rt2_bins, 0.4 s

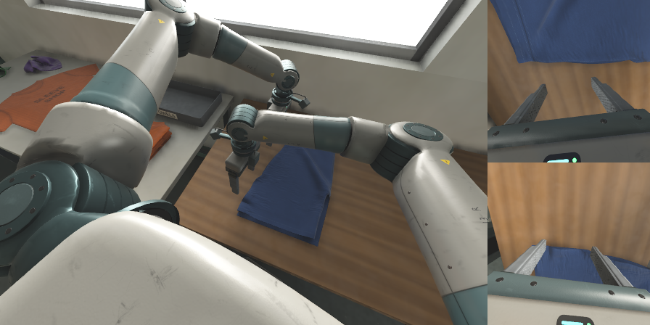R 400 218 877, 0 0 -100, 100 4 0, 100. L 654 220 877, 0 0 -100, -100 -4 0, 100. Base. Head 32 54. Camera 118 41 1434, 50 31 -81, 53 -85 0

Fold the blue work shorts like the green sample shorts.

0 136 88 137 128 128 130 123 125 129 137 127 128 129 123 128 128 128 128 128
